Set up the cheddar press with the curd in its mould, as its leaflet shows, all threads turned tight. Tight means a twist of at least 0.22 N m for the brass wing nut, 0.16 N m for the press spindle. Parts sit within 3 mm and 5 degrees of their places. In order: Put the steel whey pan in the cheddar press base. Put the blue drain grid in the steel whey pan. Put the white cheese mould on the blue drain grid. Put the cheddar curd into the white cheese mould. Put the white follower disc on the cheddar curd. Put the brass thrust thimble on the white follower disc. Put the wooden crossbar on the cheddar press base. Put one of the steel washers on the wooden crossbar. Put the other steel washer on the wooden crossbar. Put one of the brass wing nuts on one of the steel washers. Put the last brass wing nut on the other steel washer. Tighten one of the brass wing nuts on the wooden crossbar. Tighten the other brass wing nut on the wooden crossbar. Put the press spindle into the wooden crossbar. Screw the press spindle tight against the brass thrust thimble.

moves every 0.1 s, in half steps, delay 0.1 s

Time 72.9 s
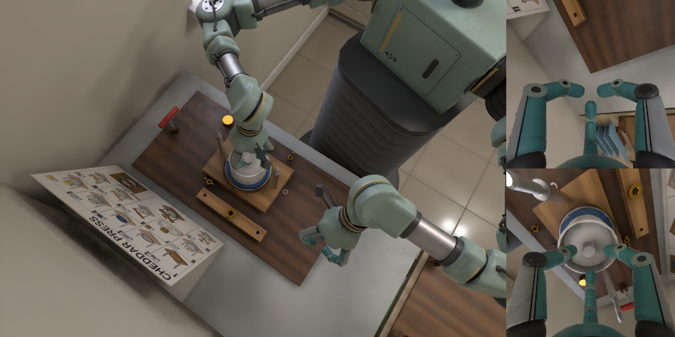C569 R497716344493599493400493505047t500468647i527515647m472516647e481667415 L540705282474595482550529581022t500519632i516491632m484491632e618652259

R455438629493500513500e486468637
R448474642501502506500
R448524640508502499500
R451564624513502493500
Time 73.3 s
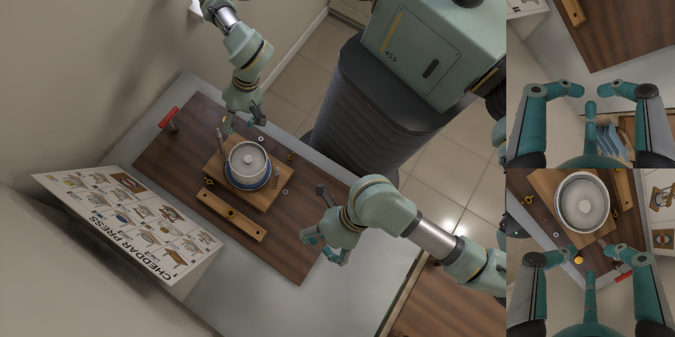C569 R490704363484598486401485506047t500468647i527516647m472516647e479660437 L540705282474595482550529581022t500519632i516491632m484491632e618652259

R464606597515500487500
R474630566515500483500
R487638537514500481500
R492628517511500483500
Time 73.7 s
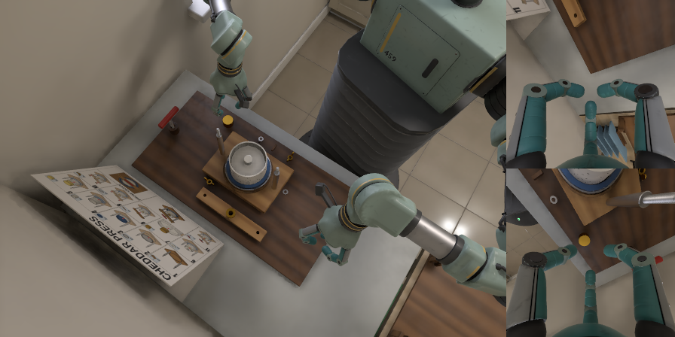C569 R482719382490599493401491506047t500468647i527516647m472516647e482666456 L540705282474595482550530581022t500519632i516491632m484491632e618652259

R499596506507500487500
R502564502505500492500
R502530500
hold
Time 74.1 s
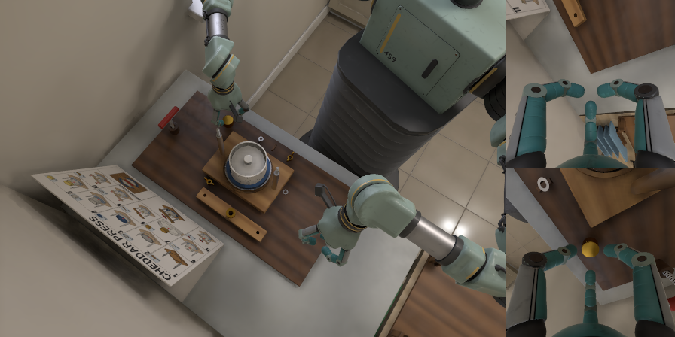C569 R481739385500600499400500506047t500468647i527516647m472516647e484674456 L540705282474595482550529581022t500519632i516491632m484491632e617652259

hold
hold
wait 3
R504496498
hold
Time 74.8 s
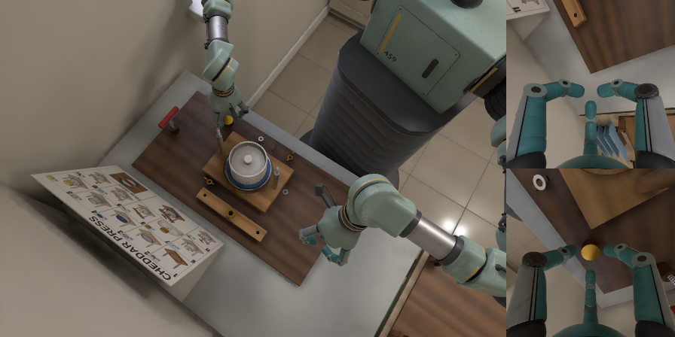C569 R481740385500600500400500506047t500468647i527516647m472516647e484675455 L540705282474595482550529581022t500519632i516491632m484491632e617652259

hold
R502496500
hold
hold
R502512502500498500500e504514494
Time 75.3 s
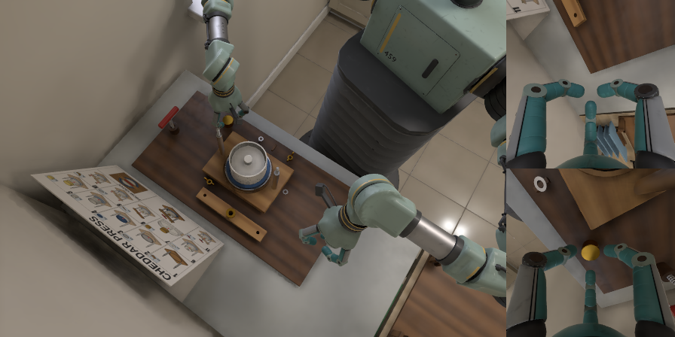C569 R482740384500600499400500506047t500468647i527516647m472516647e484675455 L540705282474595482550529581022t500519632i516491632m484491632e617652259

R500526502e507522493
R500536502502498498500
R500536502
R502524502
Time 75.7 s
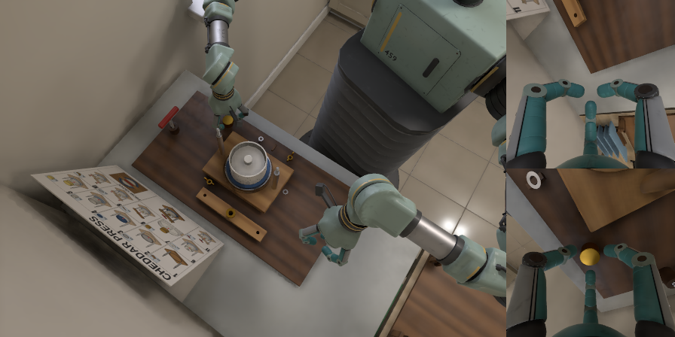C569 R481745384500600500400500505047t500468647i527516647m472516647e485677455 L540705282474595482550530581022t500519632i516491632m484491632e617652259

hold
hold
R504498500
hold
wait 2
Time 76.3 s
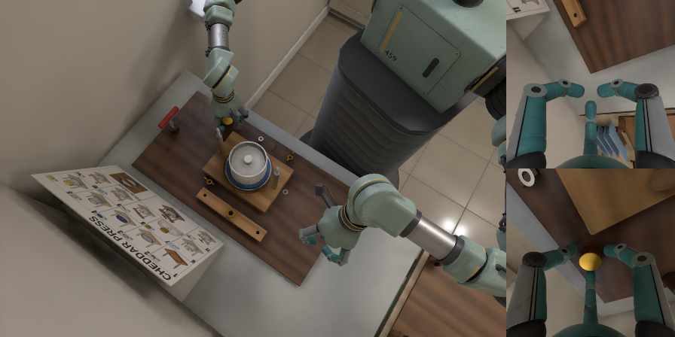C569 R481747385501600500400501505047t500468647i527516647m472516647e485679454 L540705282474595482550529581022t500519632i516491632m484491632e617652259

Rt500508500i492496500m509495500
Rt500512500i489494500m512493500
Rt500512500i489494500m512493499
Rt500504500i497498499m503498499
Rt500503498i495497497m506496496
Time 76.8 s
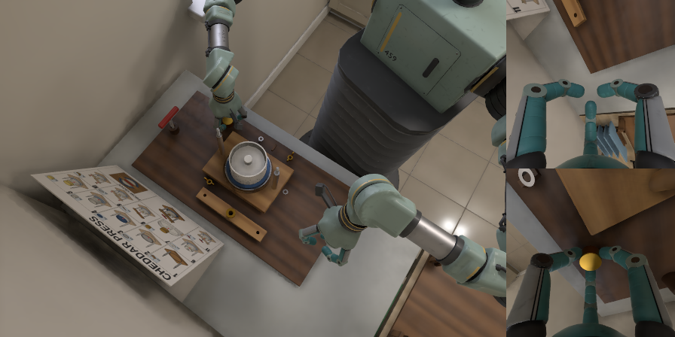C569 R481747385501600500400501505030t500477647i520512648m480512648e485679454 L540705282474595482550529581022t500519632i516491632m484491632e617652259

Rt500505497i492495495m509494495
hold
Ri493496497m508496497
hold
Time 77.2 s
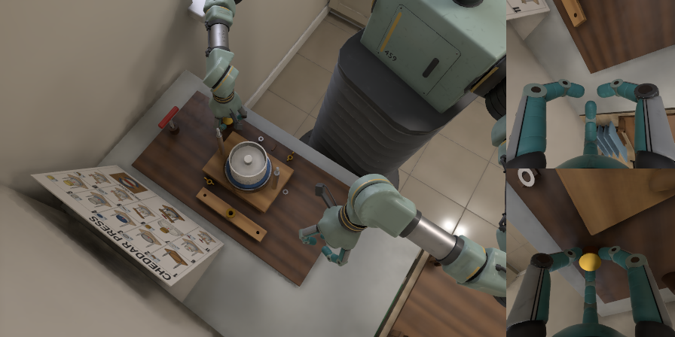C569 R481747385501600500400501505029t500477647i519511646m480511647e485679454 L540705282474595482550529581022t500519632i516491632m484491632e617652259

hold
R502480500
R504460500
R510424497
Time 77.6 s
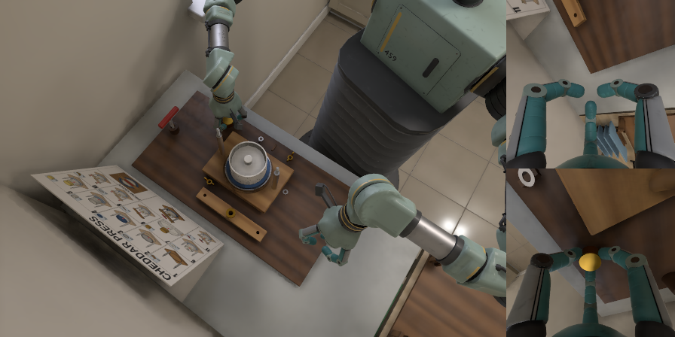C569 R481747385501600500400501505029t500477647i519511646m480511647e485679454 L540705282474595482550529581022t500519632i516491632m484491632e617652259

R523396490
R552382474t500506497i493496497m509495496
R584386455t500507496i492495496m510494495
R608410431500500500500t500508497i491494496m511494495
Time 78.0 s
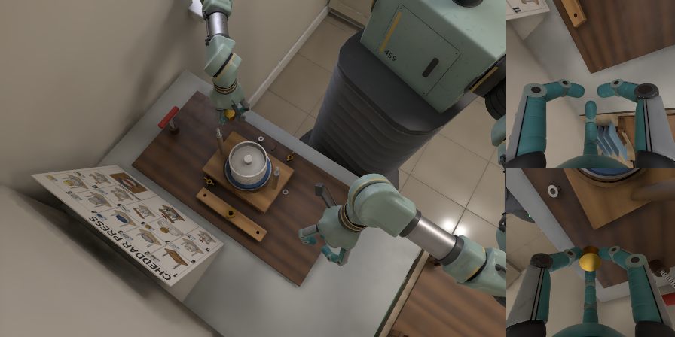C569 R485731383500600500400500505029t500477646i519511646m480511647e483671453 L540705282474595482550530581022t500519632i516491632m484491632e617652259

R608432407t500508497e485496370
R574450380
R532456360
R490466359500502498500
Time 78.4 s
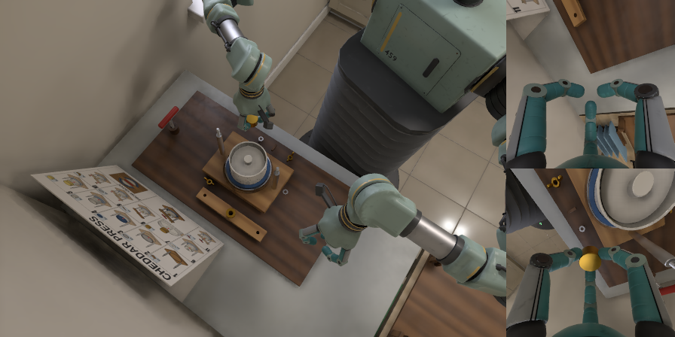C569 R502718368500600500400500505029t500477646i519511646m480511646e480669434 L540705282474595482550530581022t500519632i516491632m484491632e617652259

R473478375
R471496413
R482510450
R491514483
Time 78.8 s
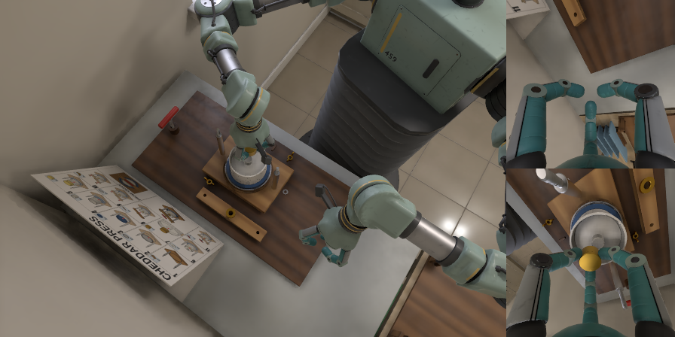C569 R499714345501600501400501506029t500477646i519511646m480511646e481664412 L540705281474595482550529581022t500519632i516491632m484491632e617652259

R498508498
hold
hold
hold
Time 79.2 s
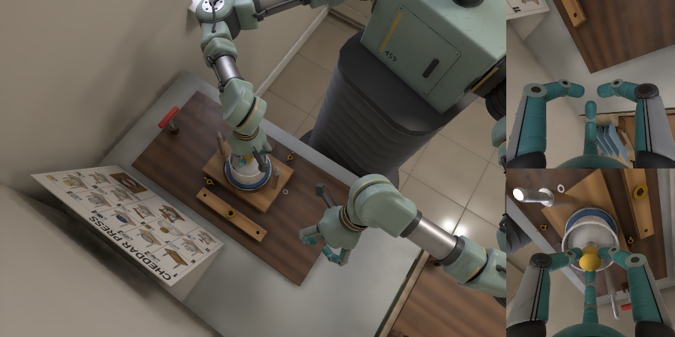C569 R498716342501600500400501506029t500477646i519511646m480511646e482665410 L540705282474595482550530581022t500519632i516491632m484491632e618652259

hold
hold
R502498504
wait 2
R500496502
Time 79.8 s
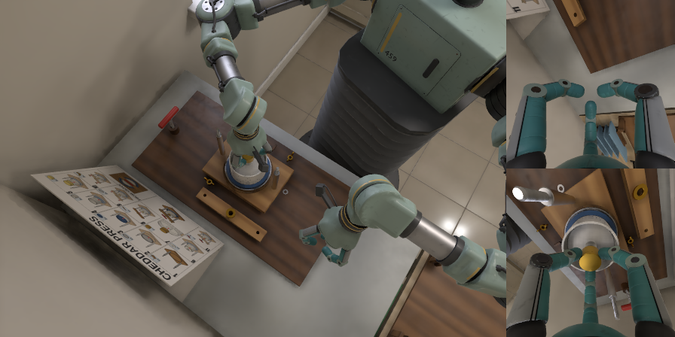C569 R498716342501600500400501506029t500477646i519511646m480511646e482666411 L540705282474595482550529581022t500519632i516491632m484491632e618652259

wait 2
R502498502
R502502504
R500506504
R500510504498500502500
R500510502
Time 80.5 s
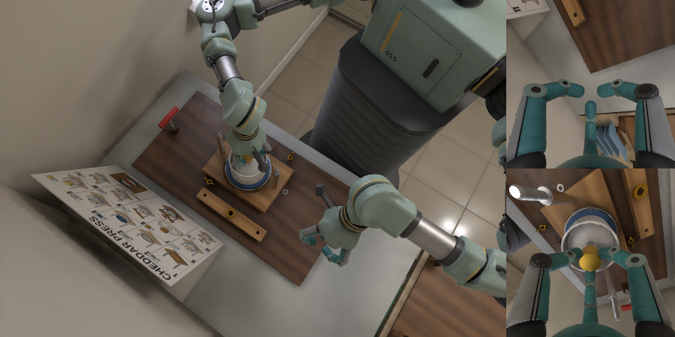C569 R498717343501600500400501506029t500477646i519511646m480511646e482666411 L540705282474595482550529581022t500519632i516491632m484491632e618652259

R502510502
R502508502
R502510502
R502510502
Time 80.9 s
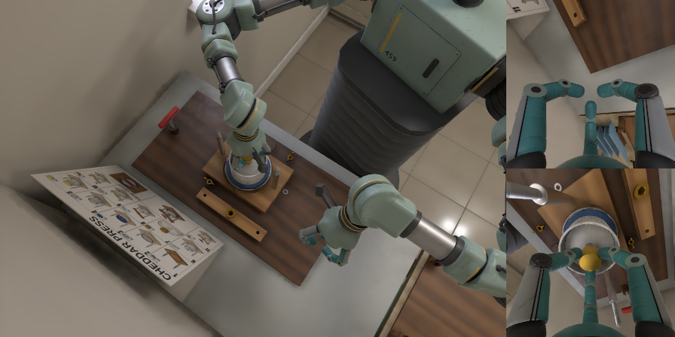C569 R498719343500600499400500506029t500477646i519511646m480511646e482667411 L540705282474595482550529581022t500519632i516491632m484491632e618652259

R502510502
R502508502
R502508502
R502510502
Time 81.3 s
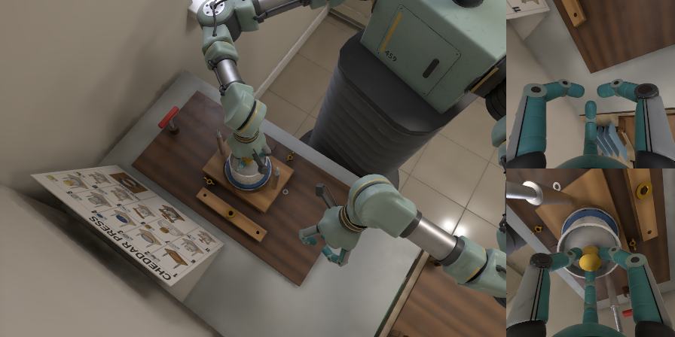C569 R498722343500600499400500506029t500477646i519511646m480511646e482669412 L540705282474595482550529581022t500519632i516491632m484491632e618652259

R502510502e504516496
R502508502
hold
hold
